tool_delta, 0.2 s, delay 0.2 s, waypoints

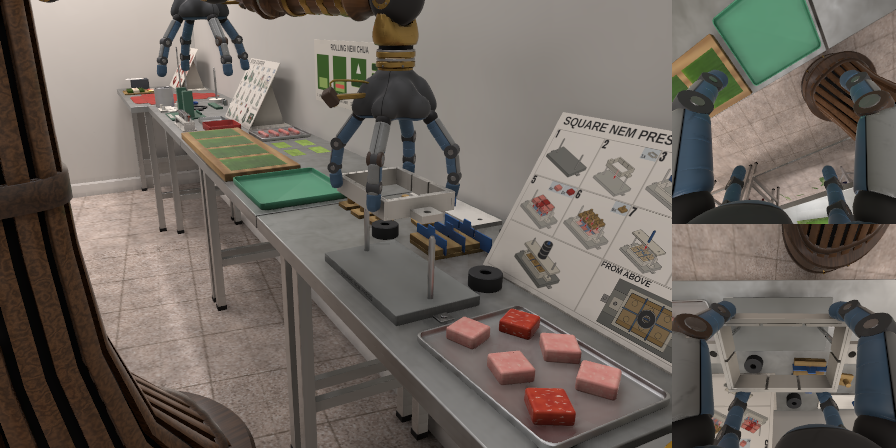R 87 252 901, -1 100 0, 37 0 93, 173, tips 0 -99 181, 95 -2 180, -2 94 180, -95 0 180. L -319 99 1430, 0 100 0, 63 0 -77, 195, tips 0 110 179, 110 0 179, 0 -110 179, -110 0 179. Base. Camera 424, -1 34 94, 100 2 0

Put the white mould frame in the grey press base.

R491493517500498499485t500513502i477507502m510480502r522488502 L500499500 B501501500
